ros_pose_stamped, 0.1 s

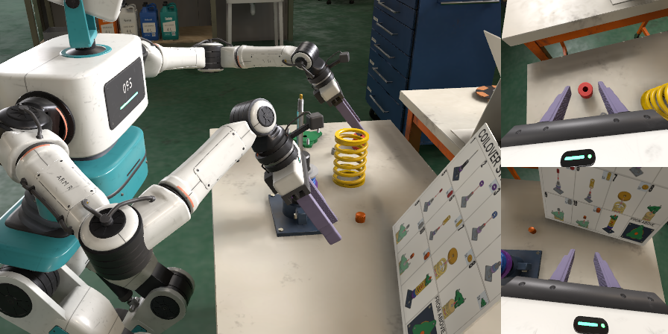R 582 -169 122, 54 8 -84, 13 -99 -1, 48. L 645 443 72, 60 9 -80, 15 -99 0, 68. Base. Camera 574 -985 670, -15 87 -46, 99 16 -2
right_pose: {position: {x: 0.5819, y: -0.1685, z: 0.1224}, orientation: {x: -0.957, y: -0.063, z: -0.282, w: 0.023}}
right_gripper: {position: 0.0476}
left_pose: {position: {x: 0.6448, y: 0.4426, z: 0.0719}, orientation: {x: -0.945, y: -0.069, z: -0.317, w: 0.022}}
left_gripper: {position: 0.0679}
base: {forward: 0.0000, left: 0.0000, turn_left: 0.000}

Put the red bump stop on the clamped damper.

right_pose: {position: {x: 0.5819, y: -0.1686, z: 0.1224}, orientation: {x: -0.957, y: -0.063, z: -0.282, w: 0.023}}
left_pose: {position: {x: 0.6490, y: 0.4428, z: 0.0629}, orientation: {x: -0.945, y: -0.069, z: -0.317, w: 0.022}}
